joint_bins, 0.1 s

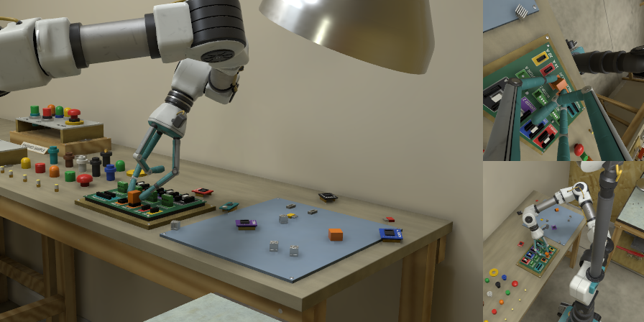R joints 112 48 -124 100 -56 86 99, 385 -175 49, -52 9 -85, -43 83 36, 46, tips 0 -22 199, -38 -22 123, -19 11 200. Torso joints 280. Base. Camera -448 -1244 418, 72 66 -22, 67 -74 2

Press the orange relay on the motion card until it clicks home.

135 134 132 141 120 124 125 67 128 128 128 128 128 128 128 128 128 128 128 128 128
